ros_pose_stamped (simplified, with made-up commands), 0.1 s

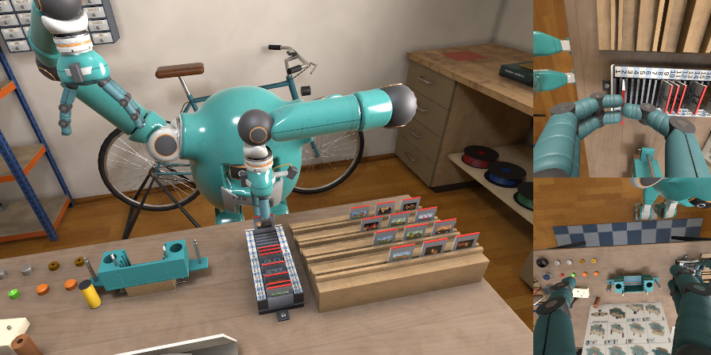R 311 -310 324, 0 0 -100, 0 100 0, 126, tips 0 -75 146, 12 74 147, -12 74 147. L 406 -2 82, -1 0 -100, 100 -1 -1, 0, tips 0 8 129, 12 -7 130, -12 -7 130. Base. Camera 1010 -64 598, -83 11 -55, 17 98 -6
right_pose: {position: {x: 0.3113, y: -0.3101, z: 0.3243}, orientation: {x: 0.000, y: 1.000, z: 0.000, w: 0.001}}
right_gripper: {position: 0.1261}
right_thumb: {thumb_x: 0.0000, thumb_y: -0.0749, thumb_z: 0.1456}
right_index: {index_x: 0.0115, index_y: 0.0736, index_z: 0.1467}
right_middle: {middle_x: -0.0115, middle_y: 0.0736, middle_z: 0.1467}
left_pose: {position: {x: 0.4057, y: -0.0020, z: 0.0820}, orientation: {x: -0.710, y: -0.705, z: 0.003, w: 0.001}}
left_gripper: {position: 0.0000}
left_thumb: {thumb_x: 0.0000, thumb_y: 0.0082, thumb_z: 0.1286}
left_index: {index_x: 0.0115, index_y: -0.0067, index_z: 0.1300}
left_middle: {middle_x: -0.0115, middle_y: -0.0066, middle_z: 0.1301}
base: {forward: 0.0000, left: 0.0000, turn_left: 0.000}

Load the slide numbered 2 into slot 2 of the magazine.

right_pose: {position: {x: 0.3113, y: -0.3102, z: 0.3243}, orientation: {x: 0.000, y: 1.000, z: 0.000, w: 0.001}}
left_pose: {position: {x: 0.4062, y: -0.0017, z: 0.0740}, orientation: {x: -0.709, y: -0.705, z: 0.003, w: 0.001}}
left_thumb: {thumb_x: 0.0000, thumb_y: -0.0025, thumb_z: 0.1216}
left_index: {index_x: 0.0115, index_y: 0.0024, index_z: 0.1250}
left_middle: {middle_x: -0.0115, middle_y: 0.0025, middle_z: 0.1250}
